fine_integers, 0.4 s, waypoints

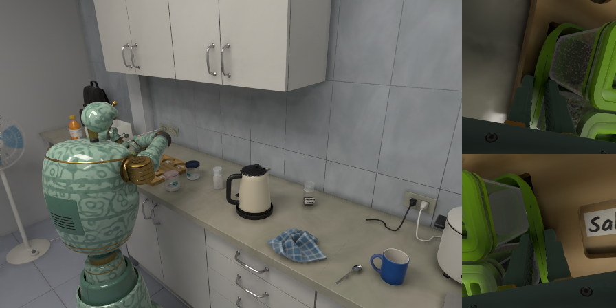R 577 149 49, 42 19 -89, -29 -90 -33, 15. L 640 320 47, 22 -41 -88, -32 -89 33, 15. Base. Camera -850 -1064 818, 85 37 -37, 39 -92 -3
57691,14949,4862,-27659,5241,-5656,1487,64015,31963,4688,26956,-3864,4031,1483,0,0,0

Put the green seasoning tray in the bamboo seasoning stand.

57467,14566,4622,-27707,5131,-5587,2989,64220,32257,4502,26905,-3813,4040,2985,7,6,-1
